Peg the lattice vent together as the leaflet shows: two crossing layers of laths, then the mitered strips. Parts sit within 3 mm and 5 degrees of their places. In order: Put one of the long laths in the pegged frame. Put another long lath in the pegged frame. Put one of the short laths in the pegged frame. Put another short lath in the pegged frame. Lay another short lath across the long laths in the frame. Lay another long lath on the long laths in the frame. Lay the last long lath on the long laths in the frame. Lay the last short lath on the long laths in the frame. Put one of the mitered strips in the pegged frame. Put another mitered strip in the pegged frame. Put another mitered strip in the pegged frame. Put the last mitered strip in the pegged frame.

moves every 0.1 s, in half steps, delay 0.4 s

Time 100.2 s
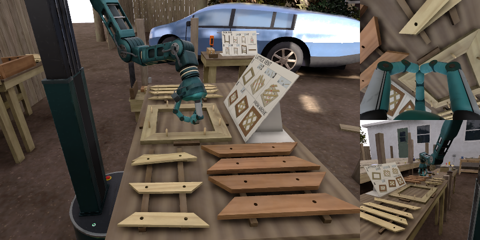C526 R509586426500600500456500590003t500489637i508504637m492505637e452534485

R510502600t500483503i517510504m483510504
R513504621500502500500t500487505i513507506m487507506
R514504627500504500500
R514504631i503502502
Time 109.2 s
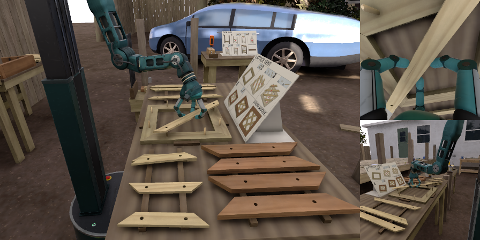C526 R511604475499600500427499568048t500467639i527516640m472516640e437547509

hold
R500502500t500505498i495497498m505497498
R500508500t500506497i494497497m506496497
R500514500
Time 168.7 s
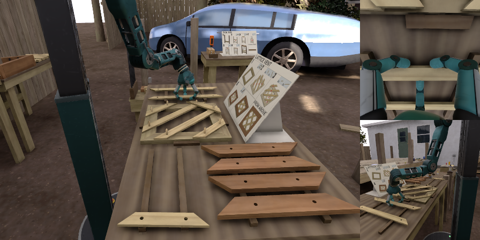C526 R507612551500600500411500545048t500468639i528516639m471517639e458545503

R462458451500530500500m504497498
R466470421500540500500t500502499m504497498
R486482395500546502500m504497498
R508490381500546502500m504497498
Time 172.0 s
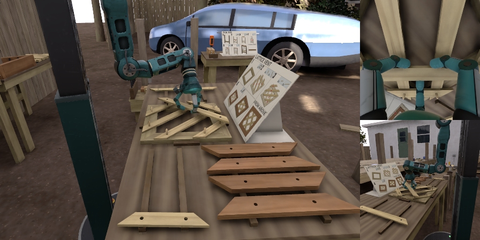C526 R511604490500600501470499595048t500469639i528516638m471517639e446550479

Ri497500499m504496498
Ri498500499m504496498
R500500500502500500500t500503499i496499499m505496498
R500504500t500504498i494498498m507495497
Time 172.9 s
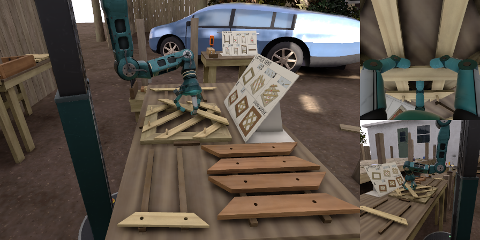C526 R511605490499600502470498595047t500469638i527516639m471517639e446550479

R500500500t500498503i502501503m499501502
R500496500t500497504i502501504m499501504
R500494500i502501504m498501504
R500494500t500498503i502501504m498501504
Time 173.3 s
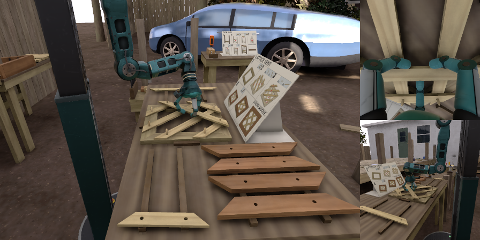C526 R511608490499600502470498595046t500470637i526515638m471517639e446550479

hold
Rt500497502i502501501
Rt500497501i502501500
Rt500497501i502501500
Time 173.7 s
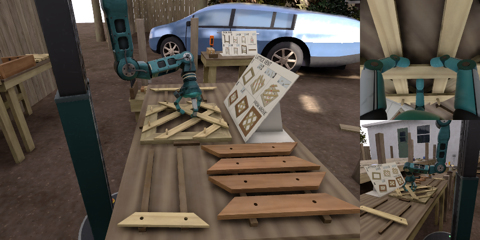C526 R511607490499600502470498595052t500467642i529517642m469518642e446550479

R500498500t500497501
R500490500t500496501
R501478504t500499498i500500497m501499497
R500462518500490500500t500503498i498499499m503498499
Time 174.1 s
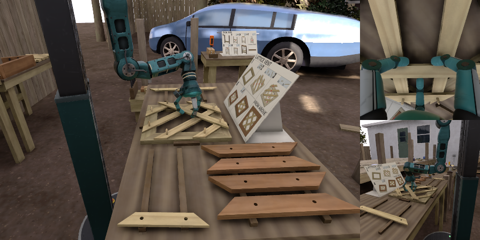C526 R511607490499600502470498595056t500465644i531518645m467519645e446550479

R499452541500478500500t500508497i492496498m508495498
R496456577500460500500t500501500i498499500m502499500
R493466607498444500500t500503499i495497498m505497498
R493478625500434500500t500505498i493496496m507496496
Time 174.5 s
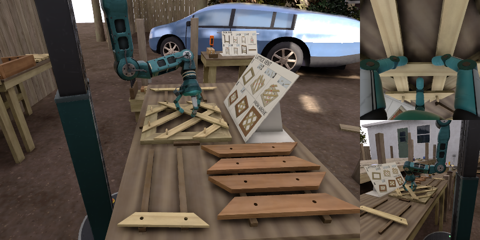C526 R511605490499600502470498595059t500462644i532518644m468519644e446550479

R494484632500432500500
R493490634502430500500t500495500i506503500m494503500
R493494636502428500500i509505502
R493498636502428500500
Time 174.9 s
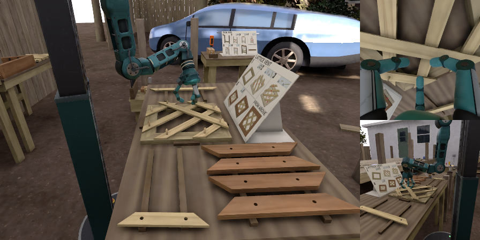C526 R510596505500600501446499584049t500466642i528516642m472516643e448550481

R493500636502428500500t500498500
R493506636502430500500
R493510636502430500500
R493514636502428500500
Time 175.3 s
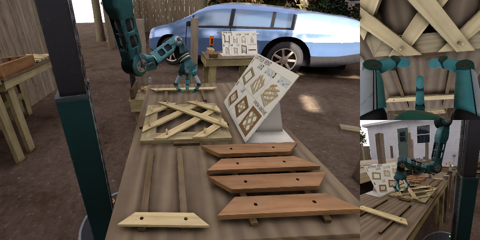C526 R509593532500600500412500548048t500466641i527516641m473516641e453549490

R493516634502430498500
R494522622504436499500
R494524603504446501500
R497520569502462500500
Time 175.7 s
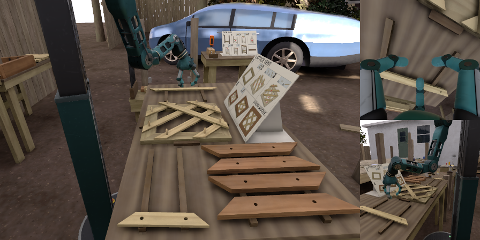C526 R507594560499600499400499499055t500464641i531518642m469518641e458545503

R500516537502480500500
R501512513504492501500
hold
R500502500
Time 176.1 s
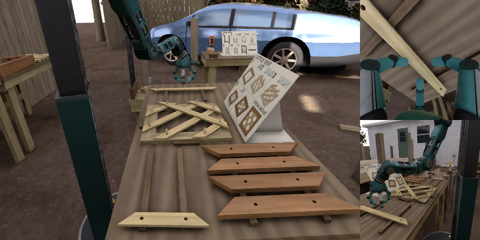C526 R505598585500600499411499454056t500464641i531518642m469518641e462538518

hold
hold
hold
hold
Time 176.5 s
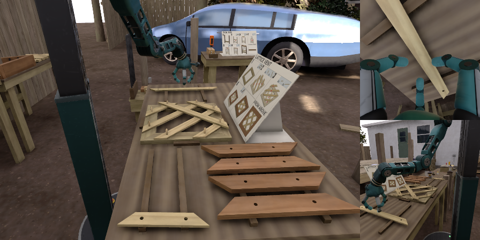C526 R505601590500600500416500446056t500464641i531518642m469518641e463536521

hold
R500510498
R500522498
R500534498
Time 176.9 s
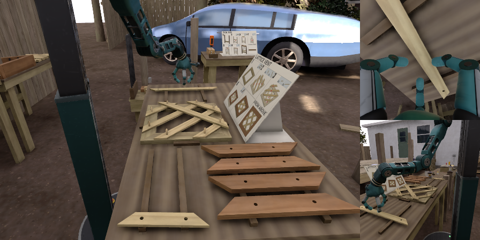C526 R505601591500600500416500446056t500464641i531518642m469518641e463536521

R500538500
R500532500
R500522500t500502498i498499496m502499496
R500514498500500498500t500503497i498499499m501499499
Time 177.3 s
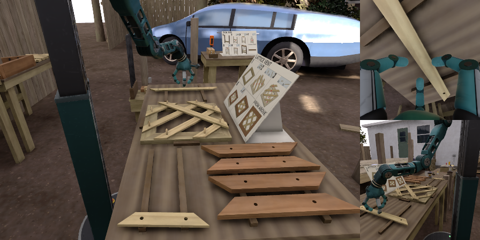C526 R505604590500600500416500446056t500464641i531518642m469518641e463536521

R500510500t500505497i495497499m504497499
R498510500t500501499i499500500m501500500
R500510500t500501501i496498498m504498498
Rt500501500i495497497m504498497
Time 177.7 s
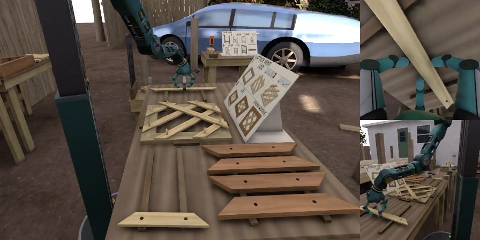C526 R505610590500600500416500446053t500465640i530517640m470517640e464535523

Rt500502500
Rt500502499
hold
Rt500502499
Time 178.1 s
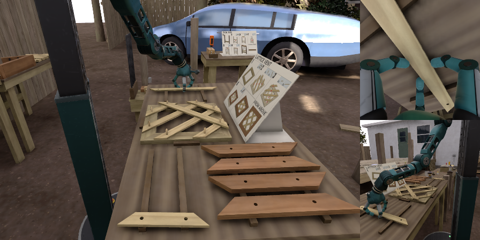C526 R505612590500600500416500446049t500467639i529517639m472516639e464534523

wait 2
R500498500
R500492500
R498478500
R494464499
R477452493500498500500
R452446483500494500500
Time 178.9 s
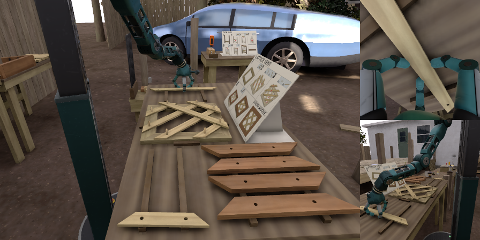C526 R505612590500600500416500446048t500468638i529517639m473516638e464534523

R422450473498490500500
R399460464498486502500
R386468461500486502500
R382476458500486502500
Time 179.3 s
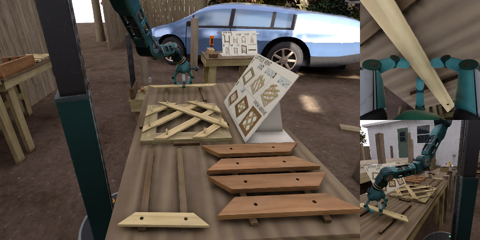C526 R503605590500600500416501446048t500468638i529517639m473516638e462537520

R380484458498488502500
R378490457498490502500
R378498459500492502500
R380504459500492502500
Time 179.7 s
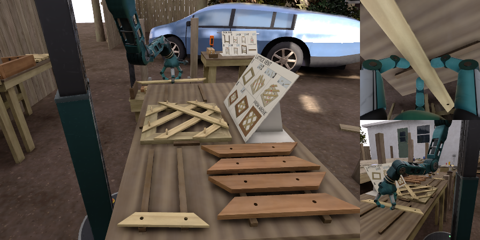C526 R484596583501600501421501439048t500468638i529517639m473516638e452544508

R386512461
R396516463498496502500
R422516473
R450512483
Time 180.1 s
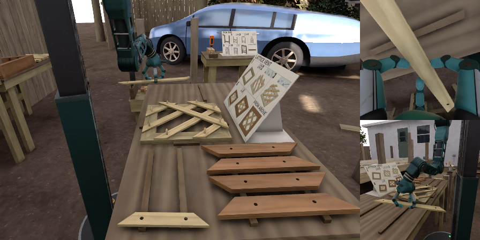C526 R459594574500600501426501433048t500468638i529517639m473516638e444548497

R477508493
hold
R500500500500498500500
hold
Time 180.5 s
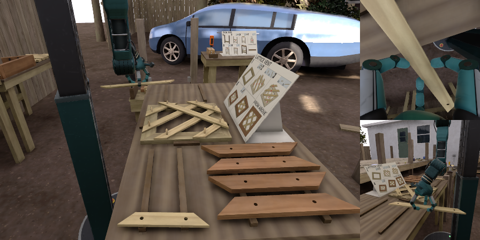C526 R438596566500600500428500431048t500468638i529517639m473516638e441549491

hold
B495500497
B485500492
B474500486
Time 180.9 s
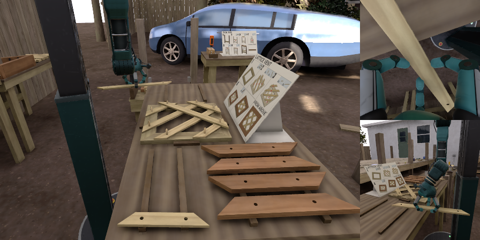C526 R435597565500600500428500430048t500468638i529517639m473516638e440549490

B463501480
B454501474
B446501471
R498498500 B440502468
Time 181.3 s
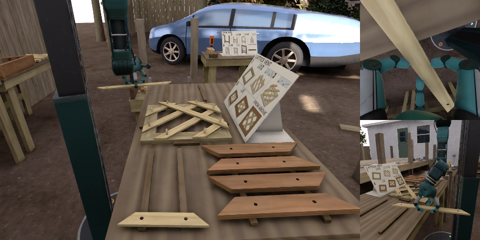C526 R435597565500600500428500431048t500468638i529517639m473516638e438549489

B434502463
B431502462
R498500500 B430503462
B430503462
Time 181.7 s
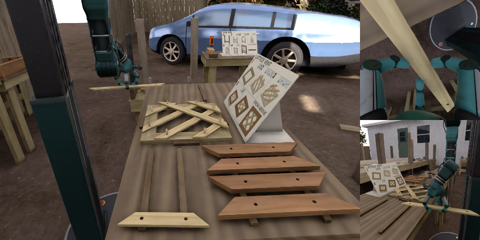C526 R423597558500600500423500436048t500468638i529517639m473516638e422549482

B432502464
B436502467
B443502468
B449502473
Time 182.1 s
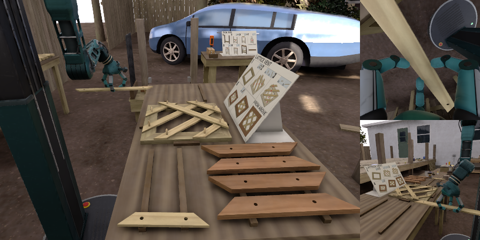C526 R406597549500600500417500445048t500468638i529517639m473516638e397549474

B458501478
B468501484
R502500502 B478501489
B489500495
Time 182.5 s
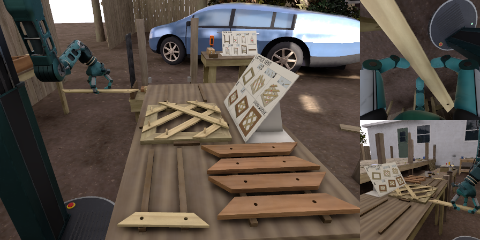C526 R388597542500600500412500453048t500468638i529517639m473516638e372549469

B501500495
B513500485
B524500470
R508500499 B534499456
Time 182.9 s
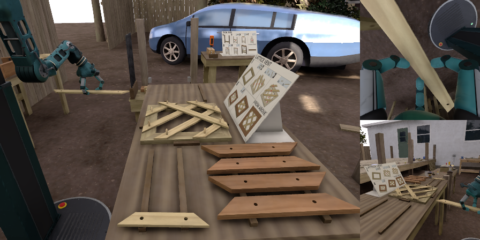C526 R378597539500600500409500458048t500468638i529517639m473516638e358549467

R508500497500502502500 B543498444
B551497435
B558496429
R503500497 B563496424
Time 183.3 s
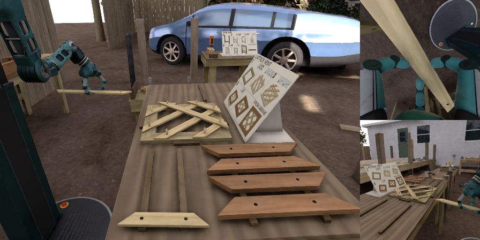C526 R385597538501600500408500461048t500468638i529517639m473516638e362549466

B565495421
B565495420
B563495422
B559496429
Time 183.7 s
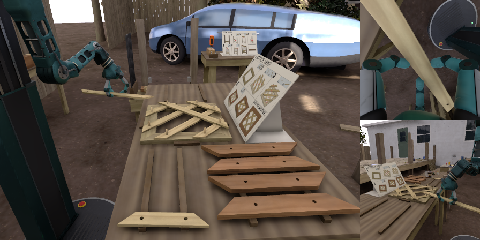C526 R420597527500600500402500479048t500468638i529517639m473516638e385549460

B554496435
B547497445
B537498456
B527499469
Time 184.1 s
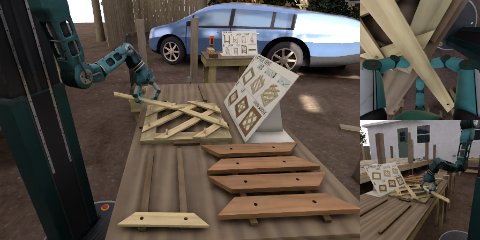C526 R462597503499600500400499502048t500468638i529517639m473516638e412549447

R496498504 B516499482
R494498506
R494498506499498499500
hold
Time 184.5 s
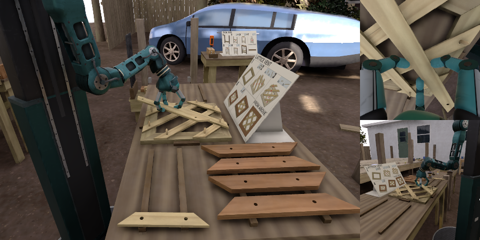C526 R489597479499600500402499519048t500468638i529517639m473516638e429549433

hold
hold
hold
hold
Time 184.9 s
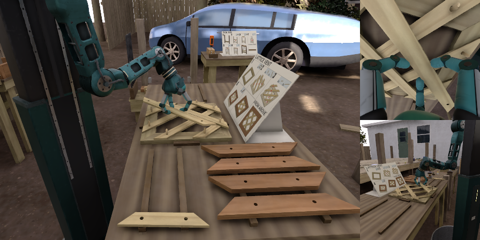C526 R493597475500600500402500521048t500468638i529517639m473516638e433549430

hold
hold
R509502497
R516506493
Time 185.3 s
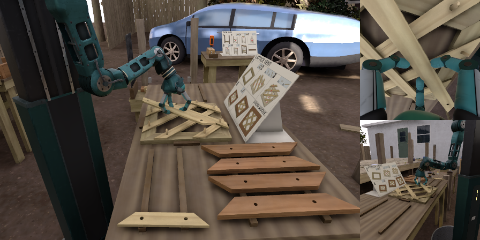C526 R493597475500600500402500521048t500468638i529517639m473516638e433549430

R520510492
R516510493500502500500
R507508496
R501504499
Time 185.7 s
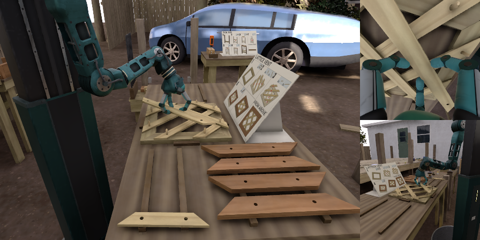C526 R493597475500600500402500521048t500468638i529517639m473516638e433549430

hold
hold
R500500500
hold
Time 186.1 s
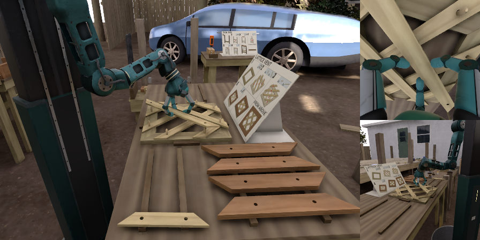C526 R496599474500600500402500522048t500468638i529517639m473516638e434549430

hold
R500502500
R500504500
R500508500499500501500
R500510500
R501510501
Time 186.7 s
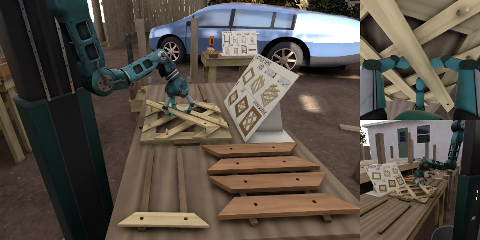C526 R496600474500600500402500522048t500468638i529517639m473516638e434549430

R500510500
R500510500
R500510500
R500508500
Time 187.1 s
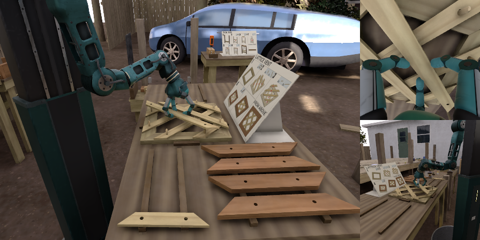C526 R496601474499600499402500522048t500468638i529517639m473516638e434549430

R500506500
hold
hold
hold
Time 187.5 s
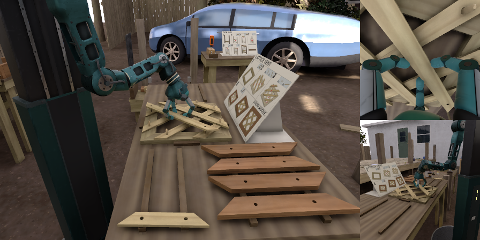C526 R496604474499600499402500522048t500468638i529517639m473516638e434549430

R500504500t500503499i493496497m506497498
R500508500t500504498i492495496m506496497
R499514499
R499516499t500504498
R499514499t500502500i495497499m502499500
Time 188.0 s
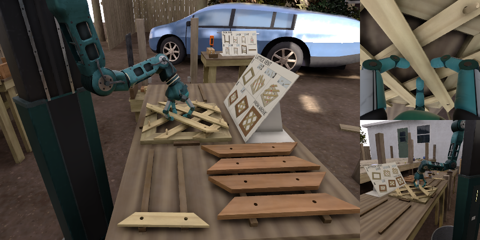C526 R496604474499600499402500522048t500468638i529517639m473516638e434549430

R500508500t500496505i500500503m497502505
R500502500t500492507i504502505m493504507
R500496500i504502505m493504506
R500492500t500493503i504502504m494503504
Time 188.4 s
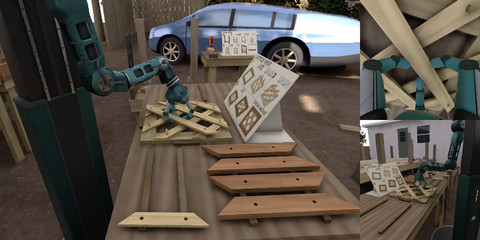C526 R496607474499600499402500522046t500470638i529517639m474515637e434549430

R500492500t500490502i502501501
Rt500493499m494504502
Rt500497497i499500499
Rt500500496
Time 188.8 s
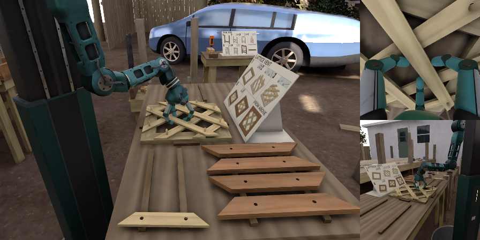C526 R496608474499600499402500522053t500467643i532518643m471517643e434549430

Rt500501501
R500500500t500501503
R500490500
R500478497500502500500t500502499i498499497m501499497
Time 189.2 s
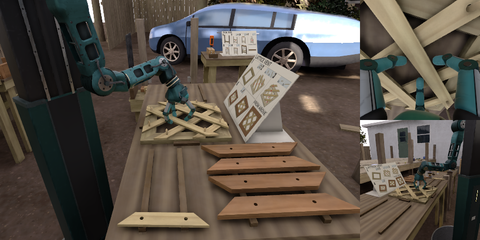C526 R496607474500600499402500522062t500460642i534519644m467519645e434549430

R499462482500510500500t500504500i496498499m505497499
R498454458500522500500t500508498i491495497m511494497
R496458421500542500500t500501501i498499500m502499500
R495468391499558501500t500502499i495497498m505497498
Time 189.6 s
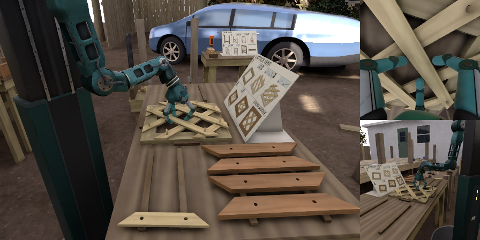C526 R496606474499600499402499522061t500462643i533519644m465520645e434549430

R492480371499568501500t500504498i494496496m507496496
R492486366500570500500t500497499i504502500m497502499
R492488363499572499500t500496500
R494490364497574500500
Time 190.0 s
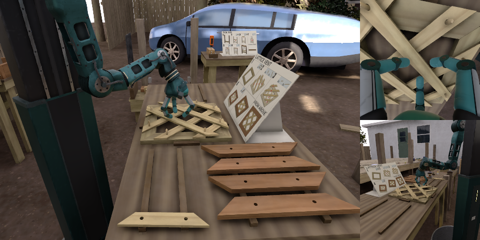C526 R496598465500600500407500537047t500468642i527516642m473516643e432550427

R494494364497574500500
R494496364497574500500t500500499
R494500364497574500500
R494502361497574500500t500500499
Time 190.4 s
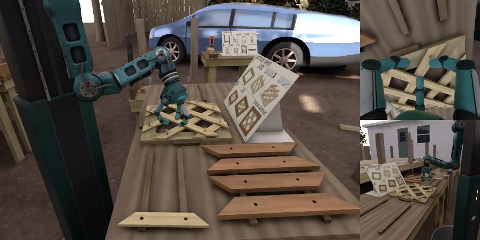C526 R494594438499600501436499577050t500466641i528516641m472516641e426550421

R494504361499572501500t500500501
R494506361497572503500
R494508361496574501500
R494510361496574501500
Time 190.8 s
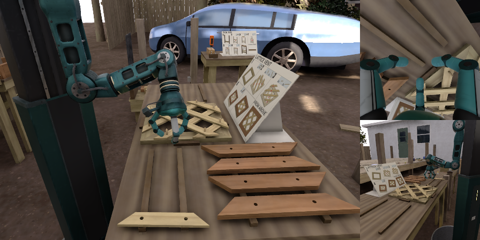C526 R493593410500600501484499599055t500464641i531518642m469518642e426550420

R495514363497572500500
R495516366497572500500
R493518373497566500500
R493518390499558501500
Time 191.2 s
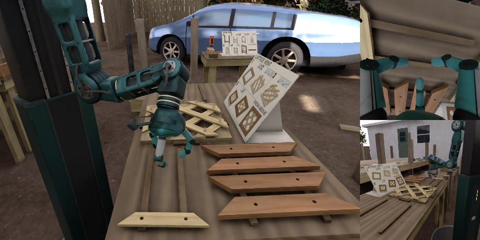C526 R491594382500600501536499593055t500464642i531518642m469518642e436549416

R495516426499540501500
R498512460497522500500
R500508486497508500500
R501504496
